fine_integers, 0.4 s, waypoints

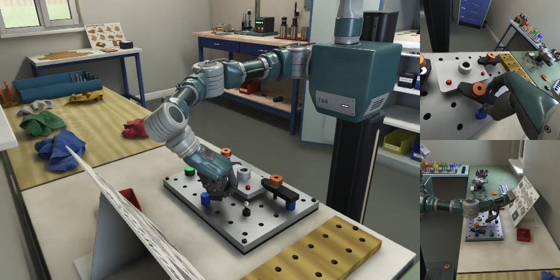R 558 3 43, -11 -10 -99, -63 78 0, 24, tips 14 28 124, 24 67 125, 6 67 125, -10 42 56, -22 42 51. Base. Camera 965 540 484, -54 -74 -41, -80 60 -4
55801,256,4294,10031,-28266,801,2389,1443,2798,12385,2395,6659,12502,608,6714,12470,-970,4238,5607,-2201,4188,5079,0,0,0

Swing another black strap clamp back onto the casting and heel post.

55913,131,4535,9106,-28602,706,924,1921,6057,11007,2164,4922,11917,540,5090,11788,-977,4254,5587,-2172,4190,5075,-5,-3,0
